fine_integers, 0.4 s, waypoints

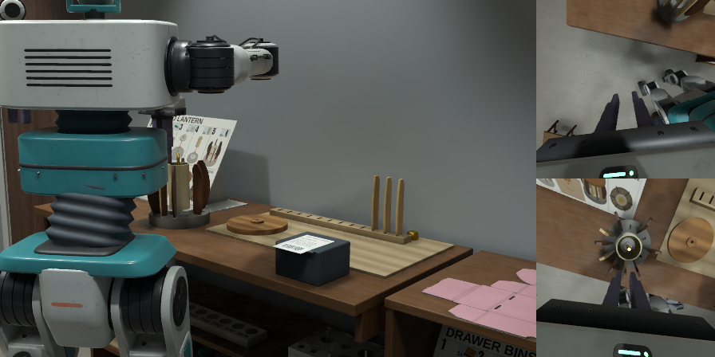R 464 -13 188, 0 0 -100, -43 -90 0, 18. L 300 300 308, 0 0 -100, -26 -97 0, 30. Base. Camera -1257 -539 482, 97 14 -19, 14 -99 0
46429,-1332,18795,30627,-6913,-20,1822,29950,29961,30825,31152,-4041,29,2969,0,0,0

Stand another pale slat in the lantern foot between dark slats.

45903,-9037,20898,30583,-7191,41,2322,29931,29949,30853,31153,-4041,29,2969,-6,0,-1
